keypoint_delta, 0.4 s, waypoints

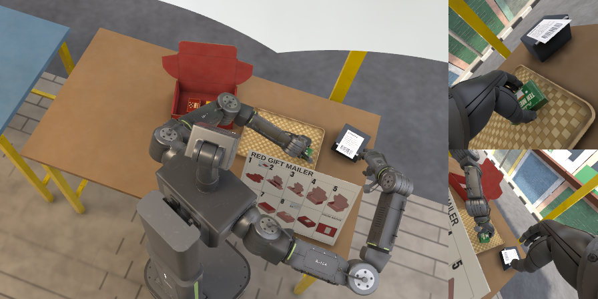R 530 1382 654, -5 97 25, -18 -25 95, 37, tips 12 14 104, 18 64 106, 3 64 105, -11 63 102, -23 66 92. L 398 1678 851, 6 100 -4, -57 0 -82, 47, tips 13 -12 105, 18 -71 105, 3 -71 105, -11 -71 102, -23 -71 92. Base. Camera 2533, 4 89 45, 100 -4 0

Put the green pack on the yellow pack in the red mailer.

R500500500501501495499499504t500501500m500501500r500500500l500500500 L494468525508500512491501488t500480496i500512499m500507499r500503500l500501500 B500500500
